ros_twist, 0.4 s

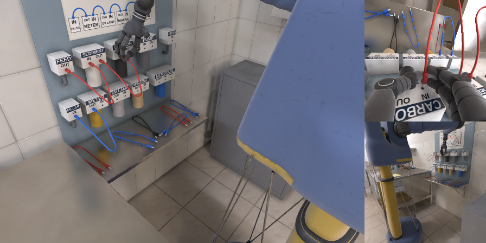R 879 83 1219, 19 36 -91, -15 93 33, 7, tips 0 -17 176, 15 11 178, -15 14 178. Base. Camera -124 678 1644, 58 -58 -57, -69 -73 4

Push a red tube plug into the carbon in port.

twist: {linear: {x: 0.019, y: 0.000, z: 0.001}, angular: {x: 0.00, y: 0.00, z: 0.00}}
gripper: {position: 0.000}
thumb: {thumb_x: 0.000, thumb_y: 0.000, thumb_z: 0.000}
index: {index_x: 0.000, index_y: 0.000, index_z: 0.000}
middle: {middle_x: 0.000, middle_y: 0.000, middle_z: 0.000}
cmd_vel: {linear: {x: 0.000, y: 0.000}, angular: {z: 0.000}}
